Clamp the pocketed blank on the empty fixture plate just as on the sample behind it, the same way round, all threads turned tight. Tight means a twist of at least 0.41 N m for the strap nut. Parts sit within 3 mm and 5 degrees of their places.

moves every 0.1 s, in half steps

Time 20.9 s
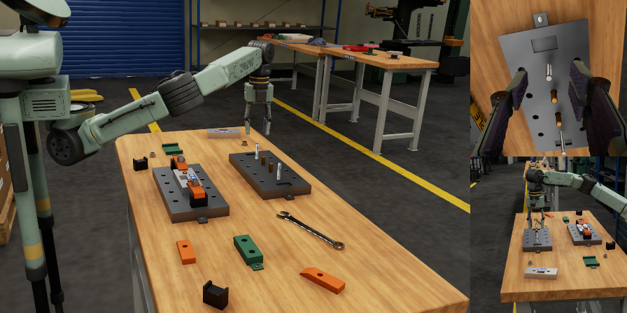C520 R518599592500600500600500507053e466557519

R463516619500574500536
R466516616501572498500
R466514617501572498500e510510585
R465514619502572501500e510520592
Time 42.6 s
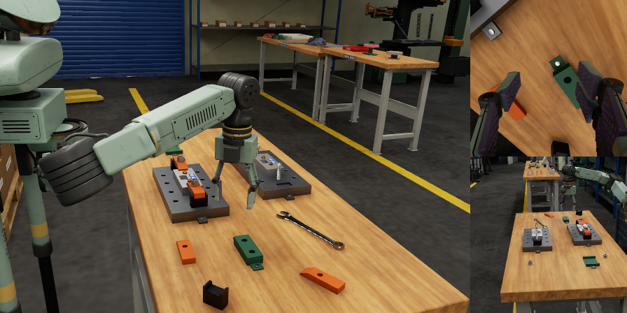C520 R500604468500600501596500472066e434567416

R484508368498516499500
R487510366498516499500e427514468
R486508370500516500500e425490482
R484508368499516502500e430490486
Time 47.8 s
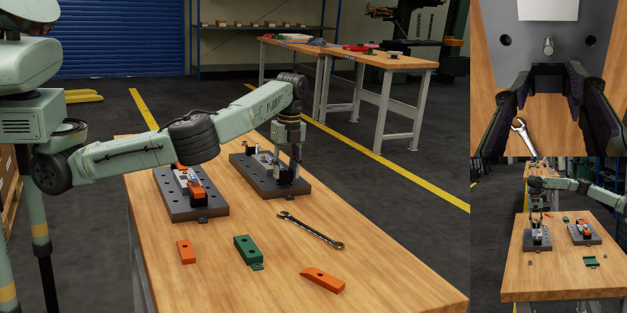C520 R538614534500600500595500532041e478569468

hold
R500500500
hold
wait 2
R500500500
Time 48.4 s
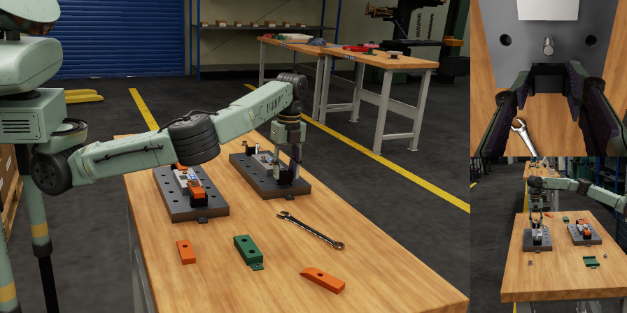C520 R538614534500600500595500532041e478569468

hold
hold
hold
R500498500501500496500
R498502499504500489500
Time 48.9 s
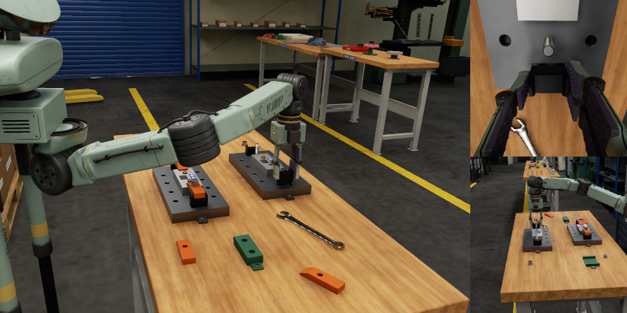C520 R538614534501600500595499532041e478569467

R496504499505500487500
R498506499
R497506501
R496504499
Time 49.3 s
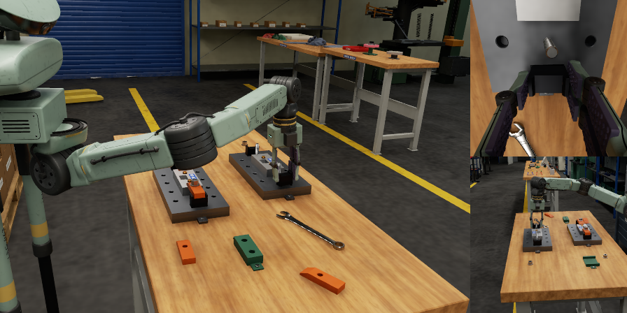C520 R537616534507600502594493532041e477570463

R497500497498500506500
R502502501498500512500
R504504501495500513500
R501506503497500507500
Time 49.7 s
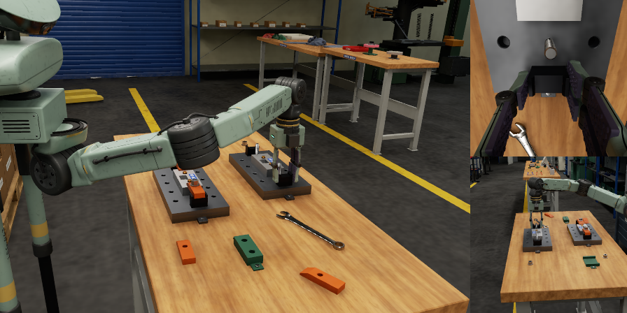C520 R537617534500600501595499532041e479570466

R502504501
hold
hold
hold
R500500500500500500517
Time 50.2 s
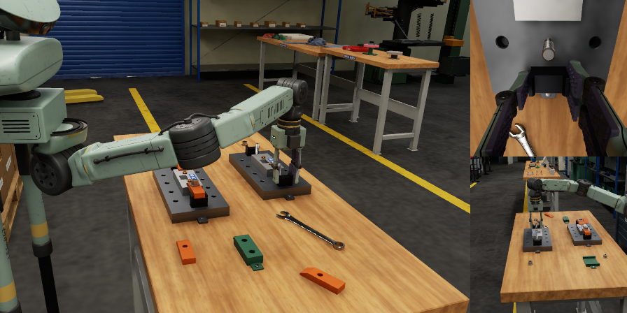C520 R538617534500600500595500532041e479571467

hold
hold
hold
hold
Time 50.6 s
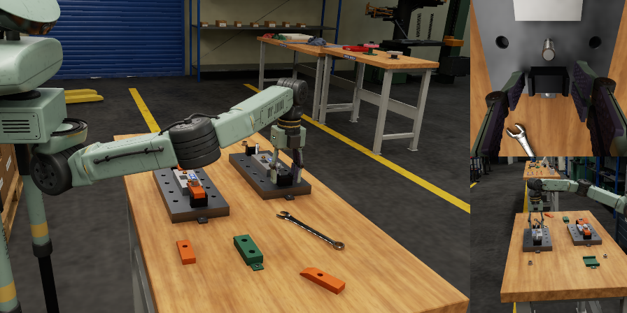C520 R538617534500600500595500532059e479571467

hold
R500486500500498500500
R499460497
R499440474500492500496
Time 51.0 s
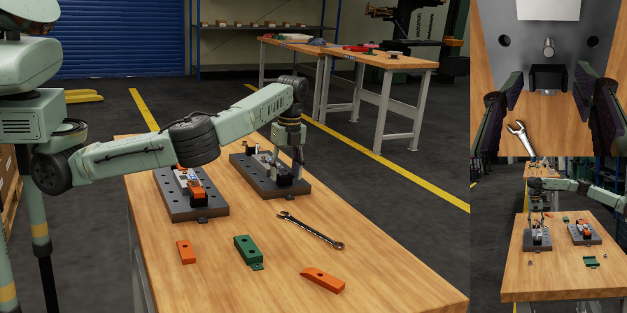C520 R538614534500600500594500533059e479569468

R502438434500484500500
R505454399500480500500
R507484381500482500500
R506504372499484502500
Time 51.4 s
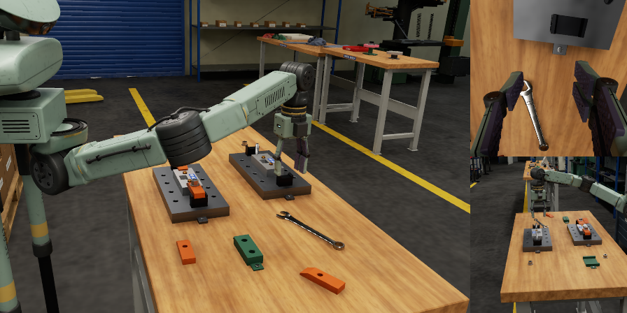C520 R538604515500600501590499545059e473566456

R506512372499484502500
R505512369498482499500
R504512371498484499500
R505512369499484502500
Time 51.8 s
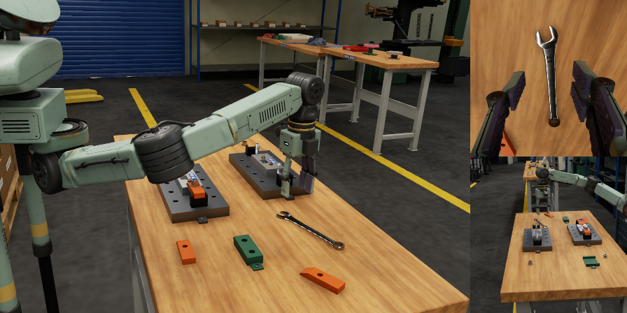C520 R539607488500600500583500555055e465569441

R505512369499484502500
R504510371498484499500
R504510371498484499500
R506510372500484500500
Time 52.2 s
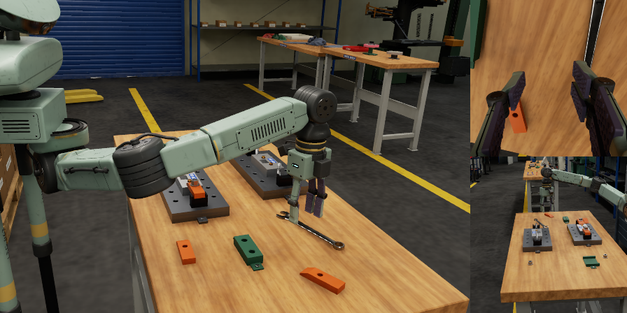C520 R540609460500600500576500565055e458572432

R505512376500484500500
R505510393498486499500
R502506422498490499500
R503504454498494499500
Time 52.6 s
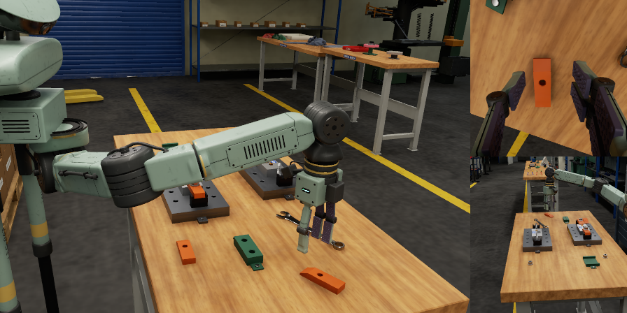C520 R541611438500600501570500572055e454574427

R502502479
hold
hold
hold
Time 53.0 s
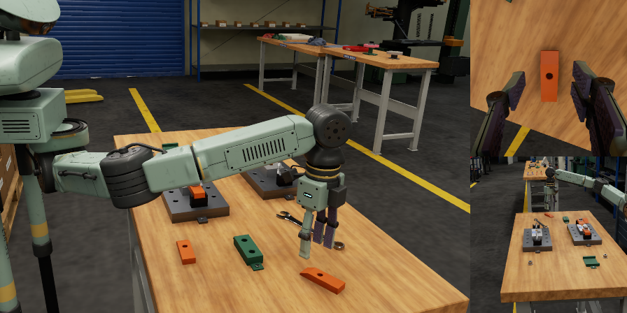C520 R541611435500600500569500573055e454574427

hold
R509522493500500500490
R518544486
R519560484
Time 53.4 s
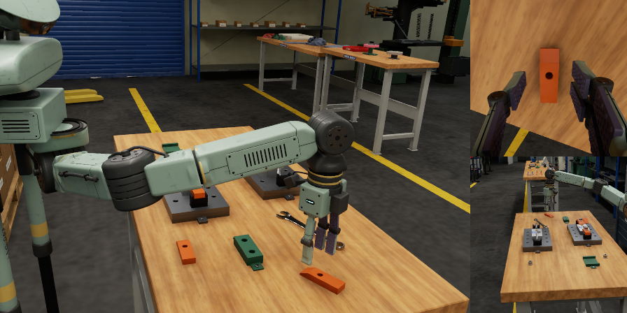C520 R543616434500600500569500573050e455576427

R515556489
R507544494
R503526497500500500460
R501512498500500500460
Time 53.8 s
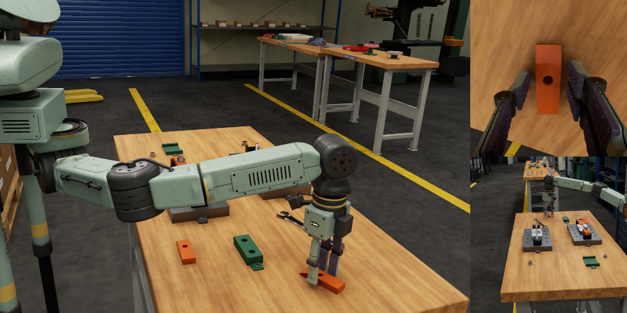C520 R545625432500600500569500573041e456581427

R500504500500500500460
hold
hold
hold
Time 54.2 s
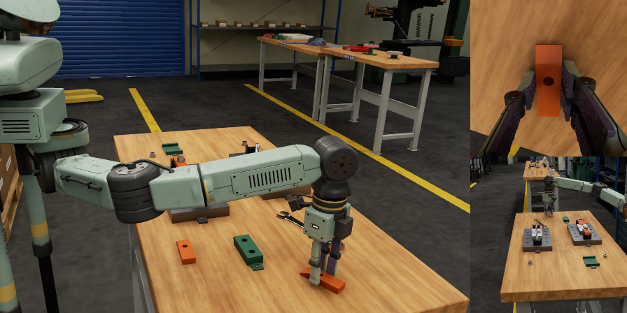C520 R545626432500600500569500573028e456581427

hold
hold
R499496502
R498476510500502500500
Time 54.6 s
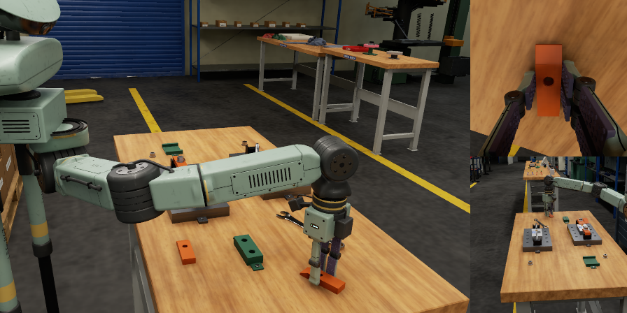C520 R545625432500600500569500573028e456581427

R496452526498504499500
R493440562498510499500
R491442597500514500500
R489454618500514500500
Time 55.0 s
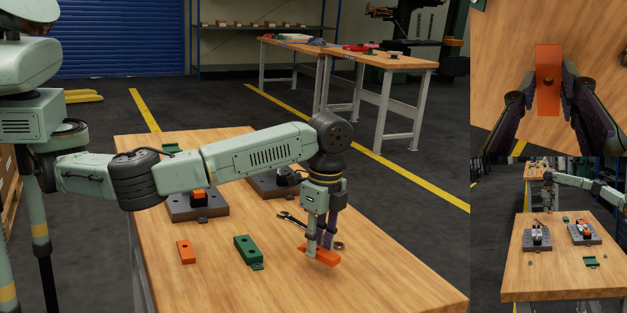C520 R543615444500600500573500568028e457575429

R488462626500514500500
R487470628502516501500
R487472630502516501500
R488474626500514500500
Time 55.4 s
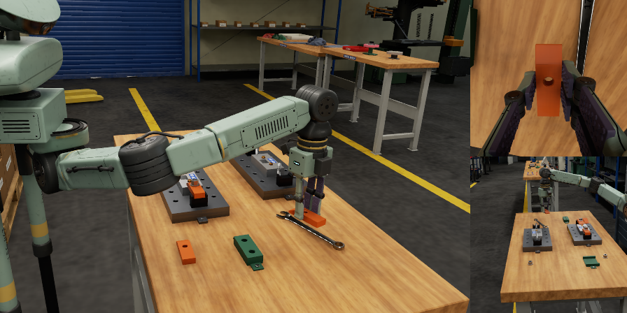C520 R541609467500600500580500560028e461571436

R489474624500512500500
R488474626502512501500
R485474627502514501500
R487472630500514500500
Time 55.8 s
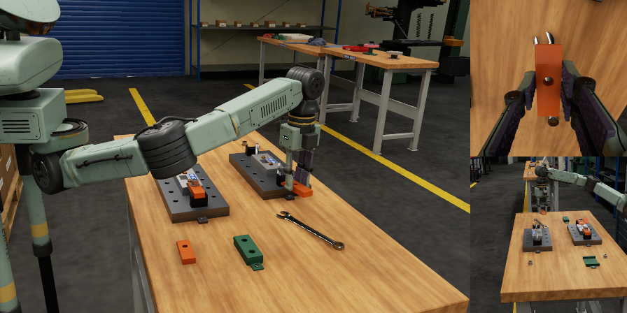C520 R538603498499600500586501551028e468567447

R487472624501514498500
R487476628501514498500
R489482624500516500500
R487492628502516501500
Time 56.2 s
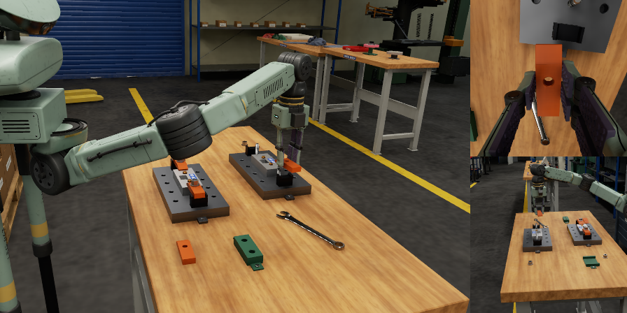C520 R536598524499600499591501542028e475563464

R487504617503516499500
R490522582501512498500
R495530545501508498500
R500524517500504500500
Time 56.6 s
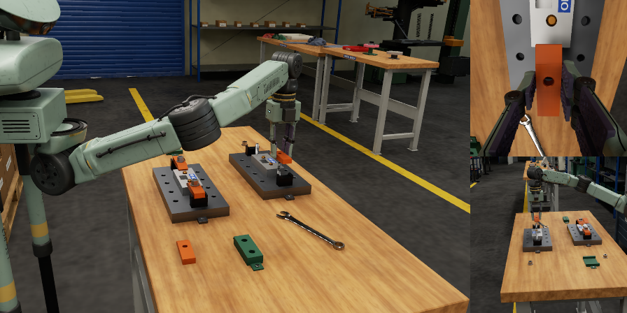C520 R534602543500600500594500533028e478564476

hold
hold
hold
hold
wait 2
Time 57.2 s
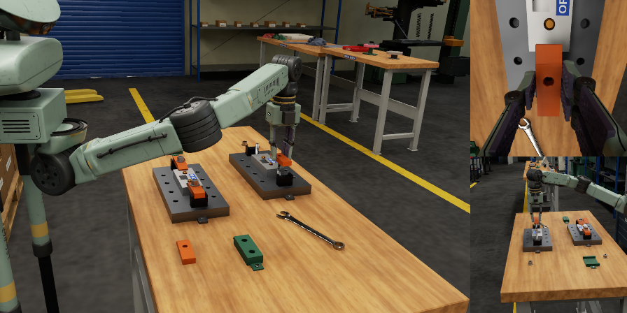C520 R534603543500600500594500533028e479564476

R501496498
hold
hold
hold
R498502499
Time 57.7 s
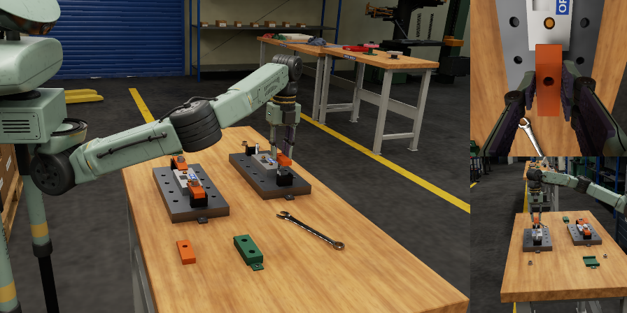C520 R534603543500600500594500533028e479564476

R498506499
R500508500501502498500
R499510502
R498510499500500500500
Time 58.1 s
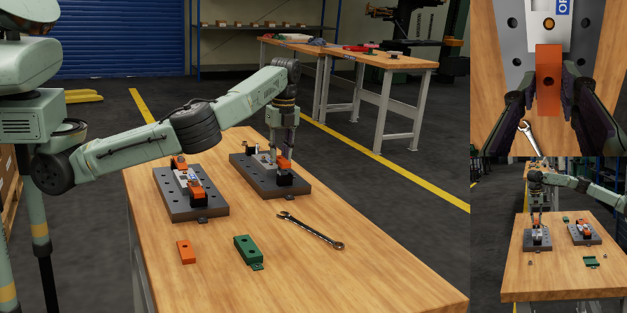C520 R534605543500600500595500532028e479565475

R500510500
R500510500
R498514499
R498510499
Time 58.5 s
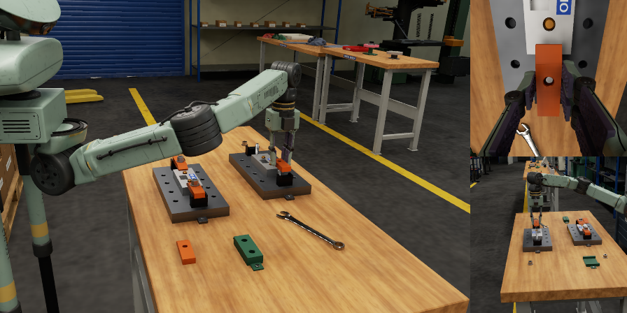C520 R534608543500600500595500532028e479566474

R498510499
R498510499
R498512499
R498510499
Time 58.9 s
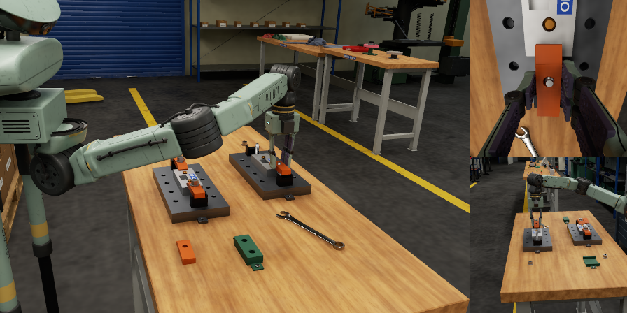C520 R534610543500600500595500532028e479567474

R498510499
R498510499
R498510499
hold
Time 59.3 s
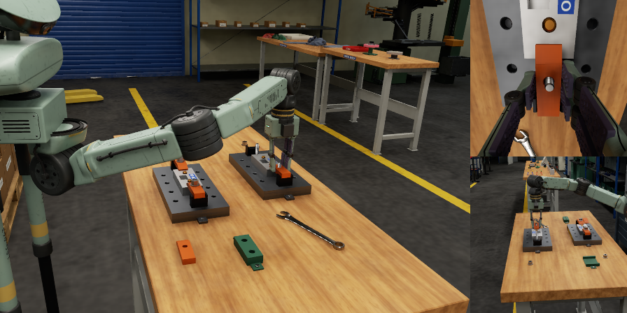C520 R534612543500600500595500533028e480568473

hold
R500498500
hold
hold
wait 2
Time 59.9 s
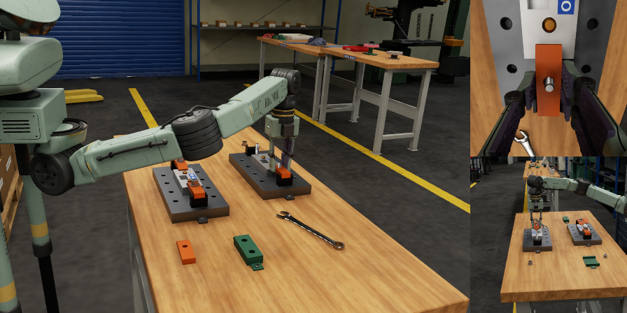C520 R534612543500600500595500533028e480568473

R500500500500500500516
hold
hold
hold
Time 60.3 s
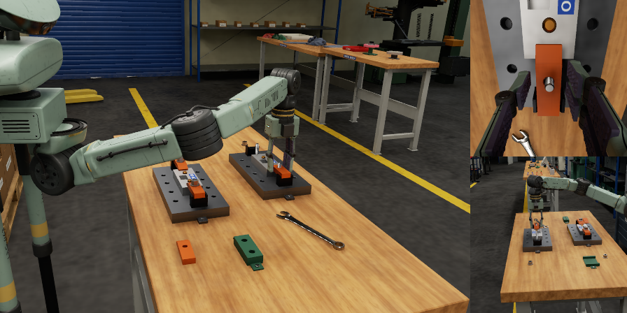C520 R534612543500600500595500533042e480568473

hold
hold
R499484497
R495456496
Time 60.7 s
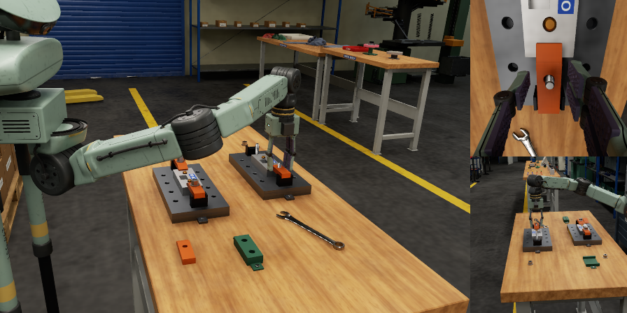C520 R534610543500600500595500532044e480568473

R480436475500502500500
R458428443
R437444412500502500511
R425472399500502500500
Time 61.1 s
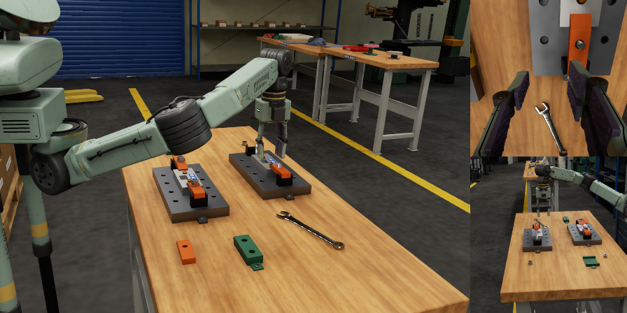C520 R524597530501600500595499531048e473561463

R421500393499502502500
R419514387
R420518390501502503500
R419520392
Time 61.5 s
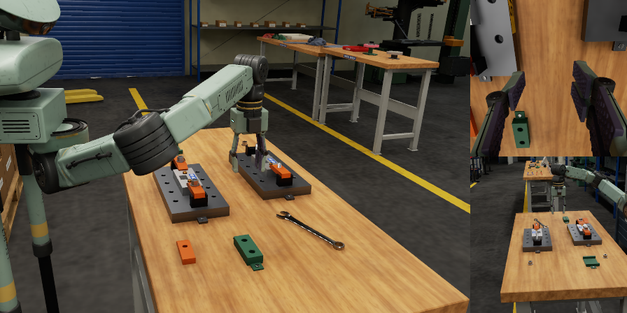C520 R507600507501600501595499530055e459562438

R418520389499502502500
R418520389499502504500
R419520387499502504500e392522418
R418522389499502502500e372506427
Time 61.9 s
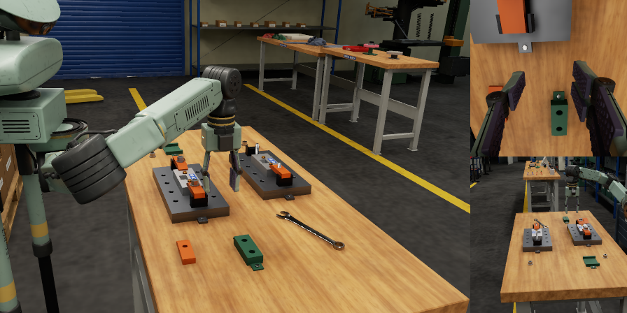C520 R490604484501600500596499529055e439567419

R418524389499502502500e366514436
R421524393499502502500e360508453
R431528405e372510466
R449526431499502502500e409514480
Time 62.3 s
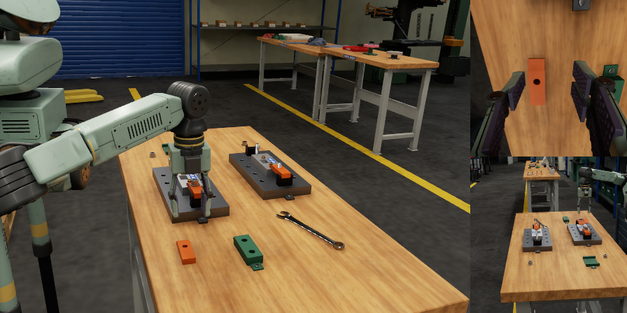C520 R476608465501600500596499527055e410569408

R470522461e451520488
R487514482
hold
R500500500
hold
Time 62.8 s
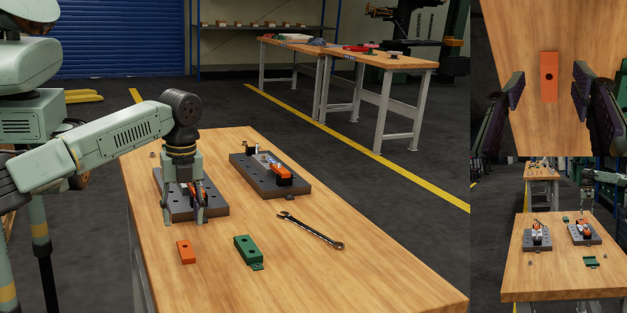C520 R472611460500600500596500527055e403572406

R502512494500500500489
R506532483e485496501
R507550475499498502500e477492500
R505556476e482504497
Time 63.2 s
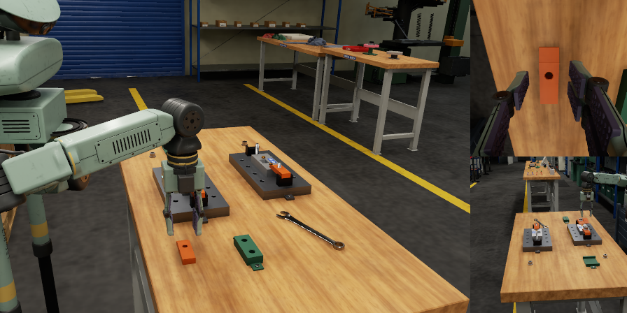C520 R473617457500600500596500527044e401571406

R503550486
R502534494
R501520498501500498460
R500508500500500500460
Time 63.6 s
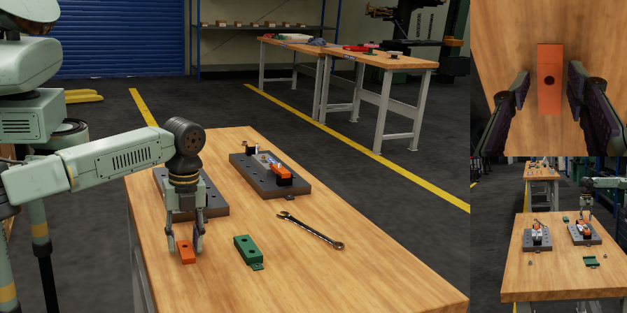C520 R474625455500600500596500528043e400575405

R500502500500500500460
R500500500500500500462
hold
hold
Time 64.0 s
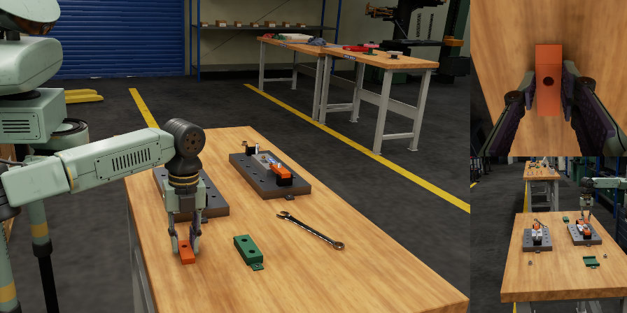C520 R474626455500600500596500528028e400575405

hold
hold
R499484502500506500500
R501458503500516500500
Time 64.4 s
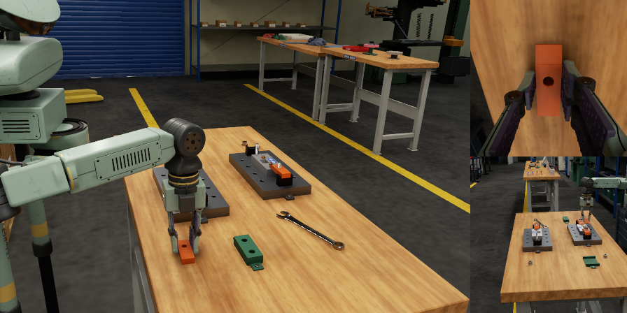C520 R474625455500600500596500526028e399574405

R505426510500536500500
R511400528500560500500
R519398552500576500500e543438527
R525414574500584500500e580474520
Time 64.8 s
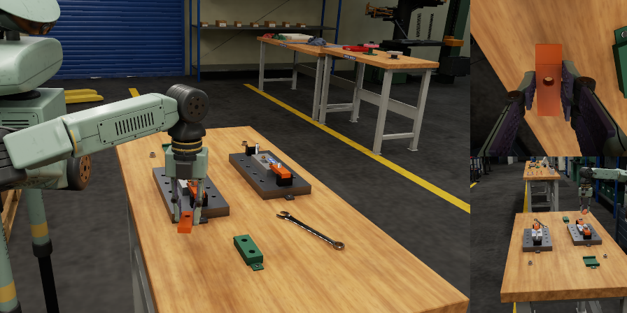C520 R475609459500600500600500495028e403562410

R533440592500584500500e610496521
R539462609500582500500e618490532
R540482618500578500500e608474548
R543492623501574498500e606474558
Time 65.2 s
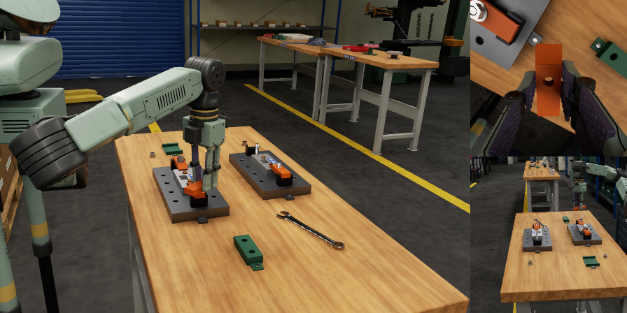C520 R484597483499600500575500434028e427558417

R541498621501570498500e607488562
R542500619501568498500e606498569
R543500622501568498500e601494582
R543498622501568498500e595496588
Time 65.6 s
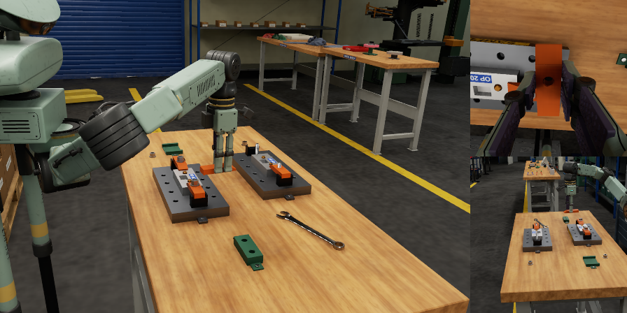C520 R493597508499600499535500406028e449556432

R542498619503568499500e591508593
R543500622503568499500e581504602
R544502620501568498500e569504604
R541498621501568498500e560502611
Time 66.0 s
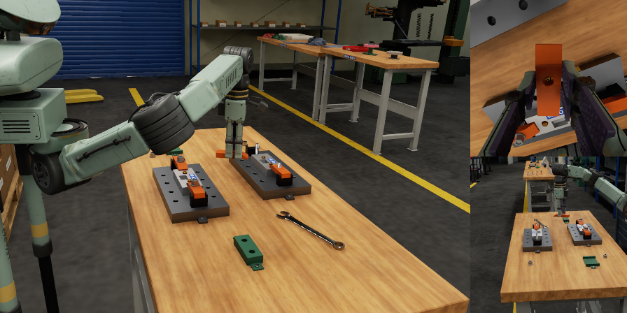C520 R501597531499600500492500400028e467556454

R542500619501568498500e544494613
R544500620501568498500e540506618
R546500620501572498500e534510622
R542504619501576498500e521506624
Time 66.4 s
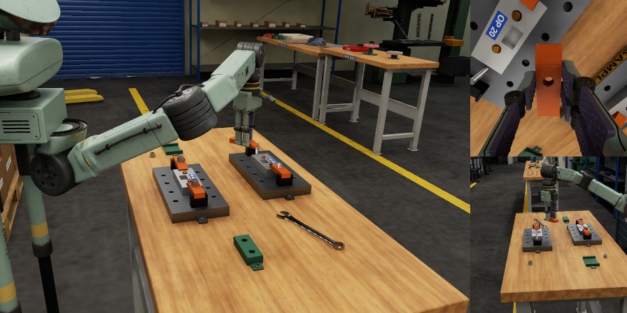C520 R511597560499600499440499420028e476557480

R541508612501576498500
R538512602501570498500
R534520579501558496500
R522528554501540496500
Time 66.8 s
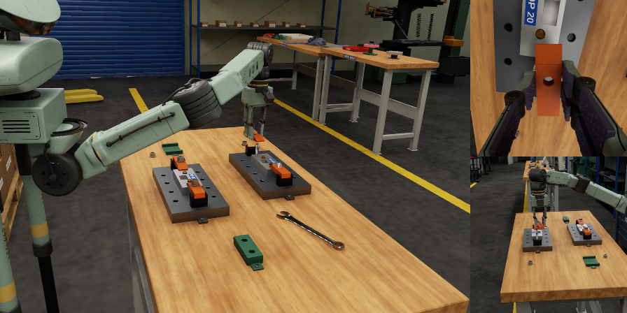C520 R518600581499600499409499458028e477559504

R515526527501522498500
R509514510
hold
hold
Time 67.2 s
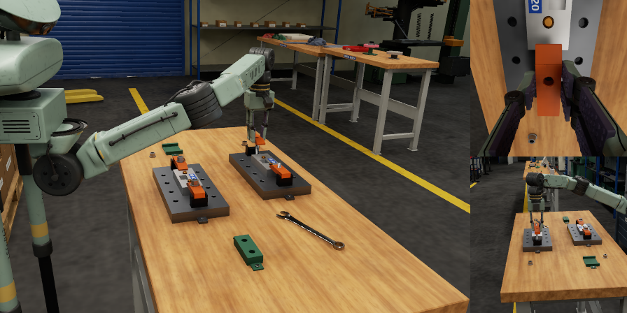C520 R520603585500600500406499467028e477561508

hold
R501498498500502500500
hold
R500502500
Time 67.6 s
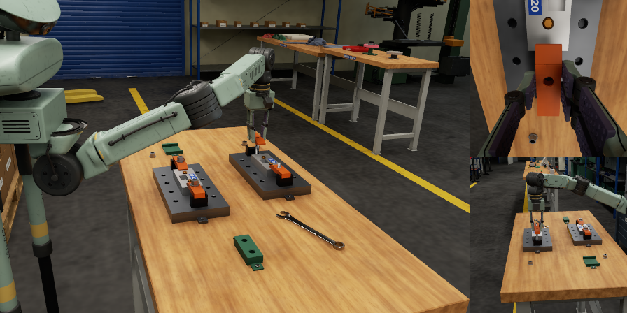C520 R520603585500600500405500468028e477561508

R502506501
R502510501
R500510500
R500510500503500499500
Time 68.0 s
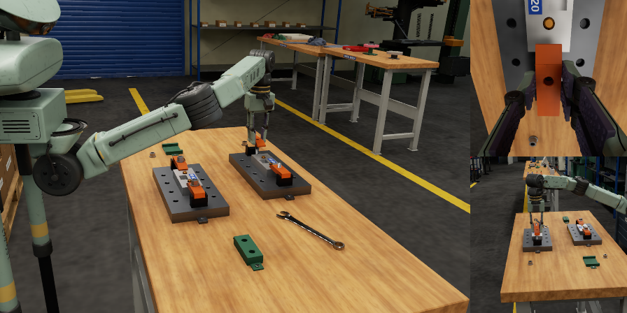C520 R520605585500600500405499468028e478561507

R500510500
R500510500
R500510500
R498510499
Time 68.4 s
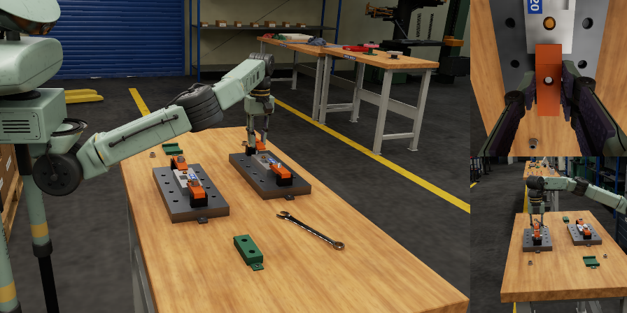C520 R520608585500600501405500468028e478562506

R498510499
R500510500
R500510500
R500510500
